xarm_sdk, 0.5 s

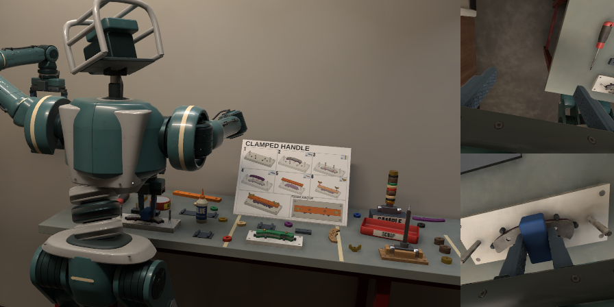R 256 -5 848, 1 0 -100, 3 -100 0, 30. L 367 432 1154, 0 0 -100, 0 -100 0, 110. Base. Camera -1151 -572 1388, 96 20 -21, 21 -98 5
right.set_servo_cartesian([256.1, -4.8, 848.3, 179.9, -0.7, 1.9])
right.set_gripper_position(229)
left.set_servo_cartesian([367.4, 432.5, 1154.3, 179.9, 0.0, 0.1])
left.set_gripper_position(850)
base.move(0.0, 0.0, 0.0)

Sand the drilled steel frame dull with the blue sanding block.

right.set_servo_cartesian([256.2, -15.1, 845.4, 180.8, -0.5, 2.0])
right.set_gripper_position(162)
left.set_servo_cartesian([367.6, 430.5, 1155.4, 180.0, 0.0, 0.1])
